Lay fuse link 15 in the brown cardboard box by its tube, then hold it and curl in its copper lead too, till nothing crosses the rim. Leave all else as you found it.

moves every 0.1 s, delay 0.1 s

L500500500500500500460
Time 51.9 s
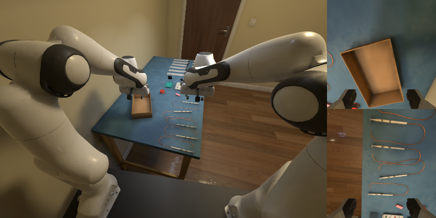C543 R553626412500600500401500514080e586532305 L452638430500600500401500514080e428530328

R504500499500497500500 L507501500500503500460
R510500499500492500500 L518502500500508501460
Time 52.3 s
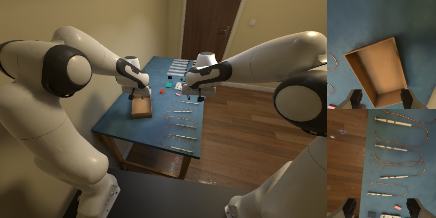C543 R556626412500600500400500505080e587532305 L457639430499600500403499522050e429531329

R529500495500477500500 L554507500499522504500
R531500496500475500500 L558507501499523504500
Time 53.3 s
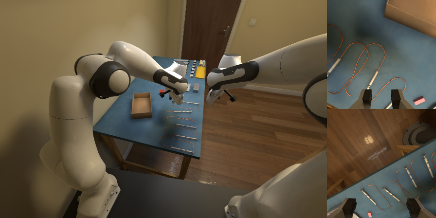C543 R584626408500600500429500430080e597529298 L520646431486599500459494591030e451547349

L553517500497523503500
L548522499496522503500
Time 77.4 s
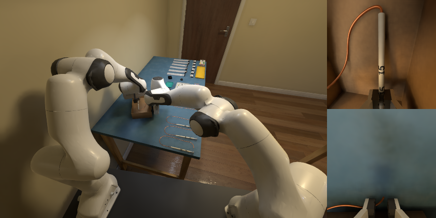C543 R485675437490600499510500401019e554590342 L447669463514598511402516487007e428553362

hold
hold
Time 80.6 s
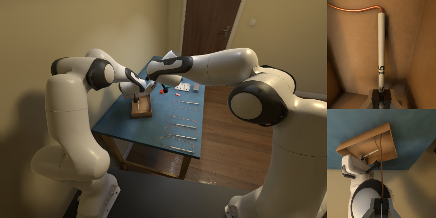C543 R476614425441580514476500403001e571548324 L447669463514598511402516487007e428553362

hold
hold
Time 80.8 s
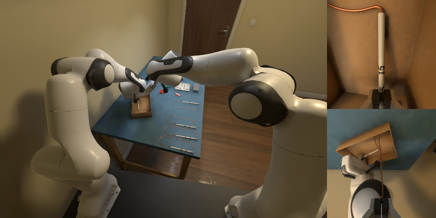C543 R476614425441580514476500403001e571548324 L447669463514598511402516487007e428553362

L500500500500500499500
L500499500499501497500
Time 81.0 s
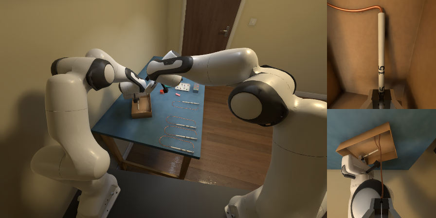C543 R476614425441580514476500403001e571548324 L447669463514598511402516487007e428553362

L501499500498501496500
R499501500 L502498500498500495500
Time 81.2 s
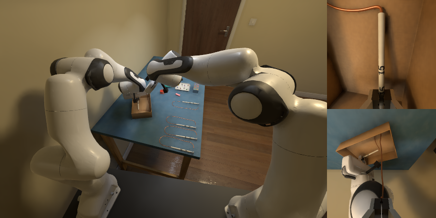C543 R476614425441580514476500403001e571548324 L447669463517598510402518488007e427553362

R495504499501500501500 L502498500499500494500
R490509499501500503500 L501497500499500494500
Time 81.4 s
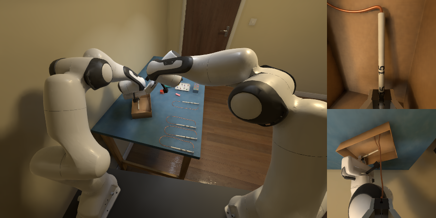C543 R476614426441580515476500403001e570548324 L448669462521597509403522487007e426553362

R489516499500500503500 L500498500499500496500
R491523500500500502500 L501499500499501497500
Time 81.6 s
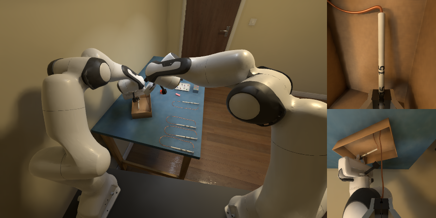C543 R473617425439578515476500403001e570549324 L448668463525596508404526487007e424553362

R492528500
R492532500
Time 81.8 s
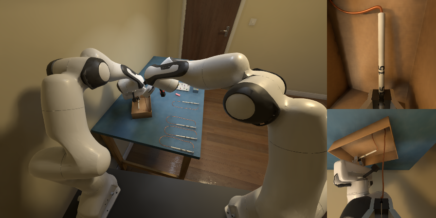C543 R471622425438577515476500403001e569551326 L448668463527596507405527488007e423553363

R494535501500499499500e489516509
R493538501500498497500
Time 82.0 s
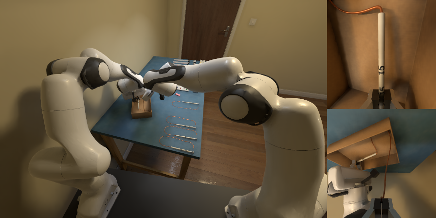C543 R470630425439578515476500403001e567554328 L448668462527596507405528488007e423553363

R494539501499497496500
R496539502499497495500
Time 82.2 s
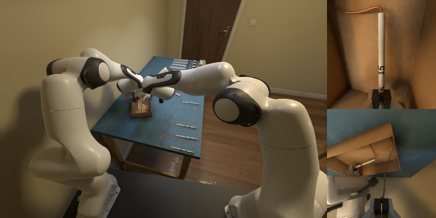C543 R468638425441579513478500402001e564558330 L448668463527596507405528488007e423553363

R498538502499497492500
R497538501498496491500
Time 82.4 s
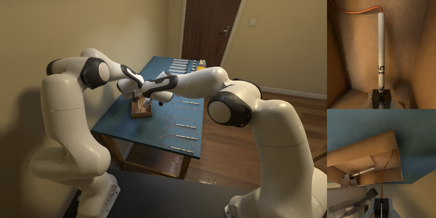C543 R468647426444582511481500402001e562563333 L448668462527596507405527488007e423553363

R500536502499496491500
R503533502499496491500
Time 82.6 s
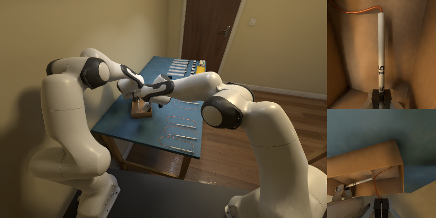C543 R467655426450586508484500401001e559568335 L448668463527596507405528488007e423553363

R502526500499496492500
R502522500499497494500
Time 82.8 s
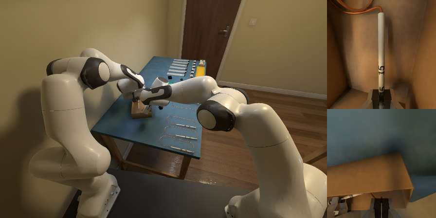C543 R468662427456589505488500401001e556573336 L448668463527596507405527488007e423553363

R502515500500499497500
R501507501
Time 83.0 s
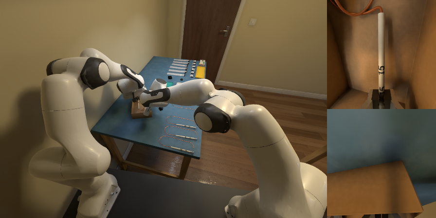C543 R468666427459591504490500401001e555576337 L448668463527596507405527488007e423553363

hold
R499500500
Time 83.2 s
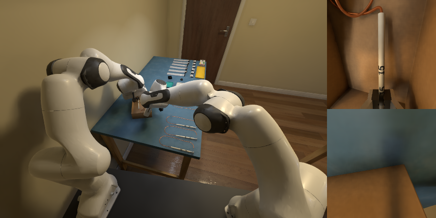C543 R468667427459591504489500401001e555577337 L448668463527596507405527488007e423553363

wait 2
R500501500500500500513
hold
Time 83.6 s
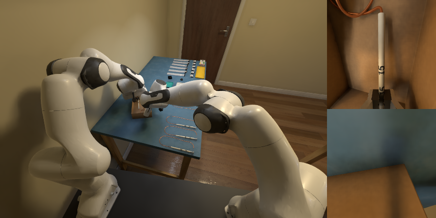C543 R468667427459591505489500401001e554577337 L448668463527596507405527488007e423553363

R500500500
hold
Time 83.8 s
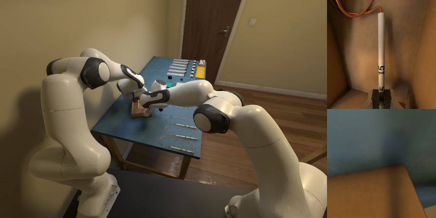C543 R468668427459591505489500401012e554578337 L448668463527596507405527488007e423553363

R501498500
R502488500
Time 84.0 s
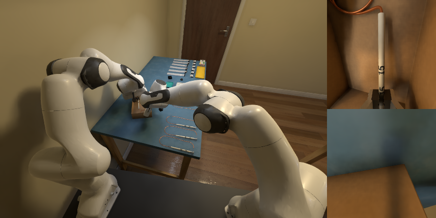C543 R468667427459591505489500401014e554577337 L448668463527596507405527488007e423553363

R505476500500500499540
R512466501500500498540 L500501500499499503500
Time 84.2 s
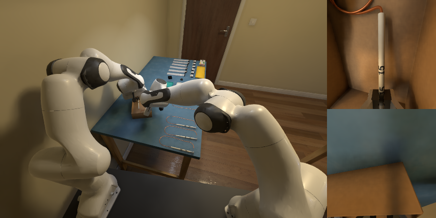C543 R469664427459591505489500401025e555576337 L448668462527596507405528488007e423553363

R522464502499501496540 L499502500499499506500
R536464505498502492526e510472488 L500504500499500509500
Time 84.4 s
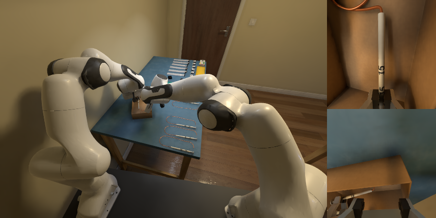C543 R472656427461592505489500401065e557571335 L448669463524597507404525487007e424554363

R546466506498503489500 L498504500498500511500
R549468506498503488500 L499505500497500512500
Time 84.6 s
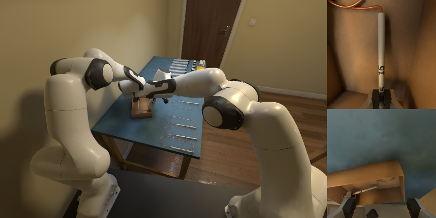C543 R481648428467594504487500401080e559565333 L448669463517598505402518487007e426554363

R547471506498503489500 L499504500498500512500
R536478505498502491500 L499504499498500510500
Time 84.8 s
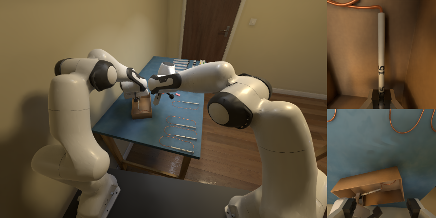C543 R492641430475597504485500401080e562559330 L447670463508600503401508486007e430555363

R525485503499502493500 L500503500499500506510
R512493501499501496500 L500502500500500503500
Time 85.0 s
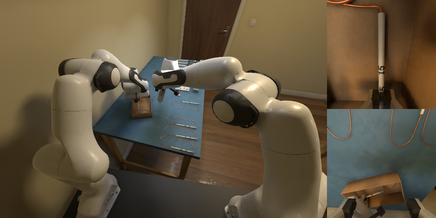C543 R499637431481598503483500401080e565555328 L447671462501600502401502486007e432555363

hold
hold
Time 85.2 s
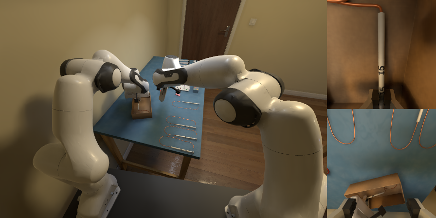C543 R500635431482598503482500402080e566554328 L447671462500600502401500486007e434556364

hold
R500500500
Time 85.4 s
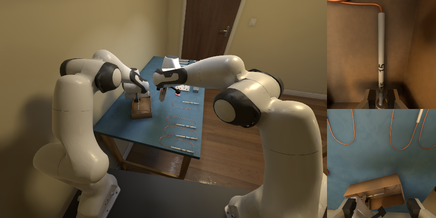C543 R501636431483598503482500402080e565554328 L447671462500600502401500486017e434556364

L500498500
L500488500
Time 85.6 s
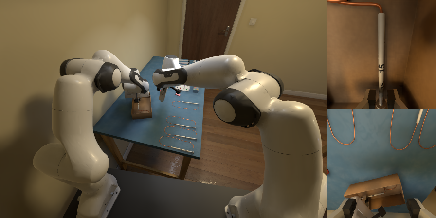C543 R501636431483598503483500402080e565554328 L447671462500600502401500486017e434556363

L501475500499501500500
L500459500
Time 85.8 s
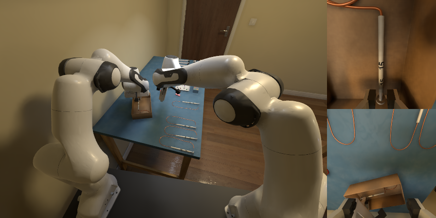C543 R501636431483598503483500402080e565554328 L447668462500600502401500486017e433555363

L498449500499500500540
L493444499499499500540
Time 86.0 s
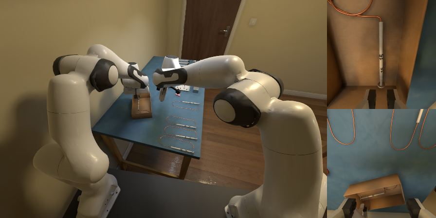C543 R501636431483598503483500402080e565554328 L447658462500600502401500487017e433551359

L489448498499500500540
L488460499499500500540
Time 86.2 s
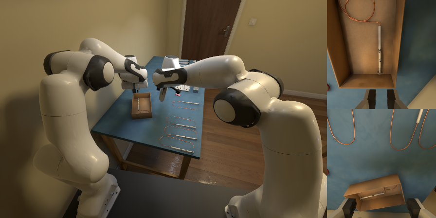C543 R501636431483598503483500402080e565554328 L445646462500600501401500486017e432546355

L491473499499500500540
L496488500499500500540
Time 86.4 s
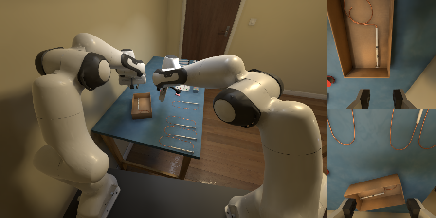C543 R501636431483598503483500402080e565554328 L443638462500600501401500486047e430543351

L498496500499500500524
hold
